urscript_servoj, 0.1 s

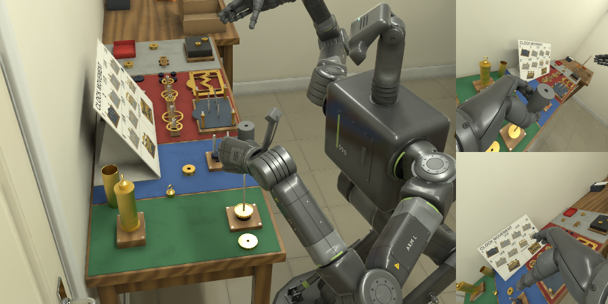R joints 107 129 -34 127 105 -83 91, 209 -468 367, 78 36 -51, 41 -91 -2, 96, tips 15 -12 123, 21 106 124, 4 106 125, -13 107 122, -28 104 102. L joints 78 32 -46 109 104 -65 54, 380 -40 252, -55 -65 -53, -77 64 1, 31, tips 14 -22 124, 23 -69 126, 6 -68 125, -10 -43 56, -22 -42 51. Torso joints 239. Base. Camera 795 825 969, -31 -73 -61, -92 40 0
servoj([1.8635, 2.2586, -0.5996, 2.2240, 1.8365, -1.4439, 1.5951]) # right
rq_move(0) # right
set_thumb([0.015, -0.012, 0.123]) # right
set_index([0.021, 0.106, 0.124]) # right
set_middle([0.004, 0.106, 0.125]) # right
set_ring([-0.013, 0.107, 0.122]) # right
set_little([-0.028, 0.104, 0.102]) # right
servoj([1.3597, 0.5509, -0.8035, 1.9071, 1.8168, -1.1313, 0.9451]) # left
rq_move(173) # left
set_thumb([0.014, -0.022, 0.124]) # left
set_index([0.023, -0.069, 0.126]) # left
set_middle([0.006, -0.068, 0.125]) # left
set_ring([-0.010, -0.043, 0.056]) # left
set_little([-0.022, -0.042, 0.051]) # left
set_torso([0.239])
set_base([0.000, 0.000, 0.0000])

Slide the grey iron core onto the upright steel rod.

servoj([1.3651, 0.5520, -0.8133, 1.9070, 1.8031, -1.1411, 0.9348]) # left
rq_move(211) # left
set_thumb([0.022, -0.057, 0.111]) # left
set_index([0.021, -0.049, 0.119]) # left
set_middle([0.006, -0.054, 0.120]) # left
set_little([-0.021, -0.042, 0.051]) # left
set_base([0.000, 0.000, -0.0001])
